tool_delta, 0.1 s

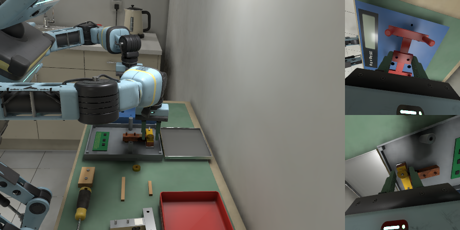R -30 526 900, 0 100 1, -100 0 -5, 36. L -148 476 1190, 1 100 0, 99 -1 12, 50. Base. Camera 1393, 4 43 90, 100 -9 0

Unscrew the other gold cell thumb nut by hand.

R500500500500500499464 L500500500500500500490 B500500500
